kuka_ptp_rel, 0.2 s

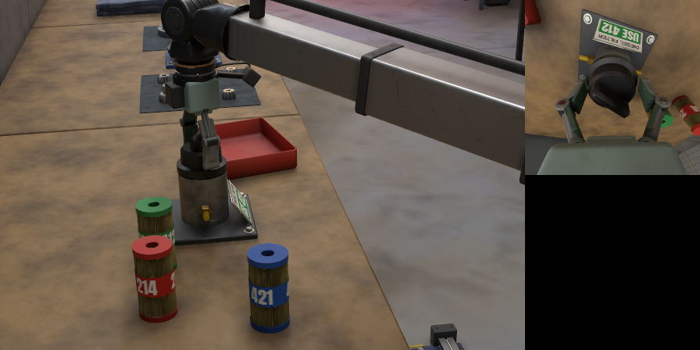R joints -42 97 215 215 0 -96 -65, 703 598 122, 0 0 -100, -95 -30 0, 79. Torso joints 618. Base. Camera -599 632 646, 91 -9 -40, -12 -99 -3

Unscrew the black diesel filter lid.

PTP_REL {A1 0.00, A2 0.00, A3 0.1, A4 0.1, A5 0.01, A6 -0.06, A7 25.87}
